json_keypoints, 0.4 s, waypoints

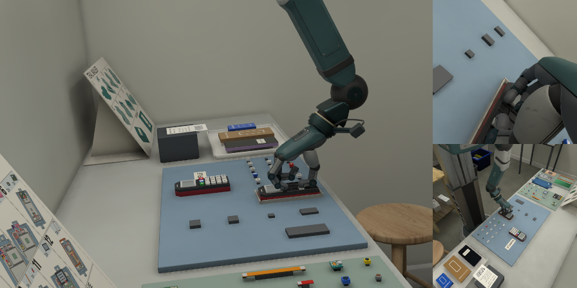R 398 73 828, 10 2 -100, 98 16 10, 10, tips 17 30 103, 18 66 108, 6 43 74. Camera 462 1191 1249, 8 -96 -26, -99 -5 -9
{"arm": {"points": [386.9, 71.0, 947.6, 383.7, 71.0, 826.7, 412.9, 75.8, 829.6], "thumb": [17.2, 29.9, 103.1], "index": [17.8, 65.9, 107.5], "middle": [6.5, 43.5, 74.3]}}

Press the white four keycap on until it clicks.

{"arm": {"points": [389.1, 71.4, 933.3, 384.8, 71.4, 812.3, 416.9, 76.7, 815.6], "thumb": [17.6, 27.9, 106.8], "index": [17.8, 64.9, 107.5], "middle": [6.2, 43.8, 73.5]}}
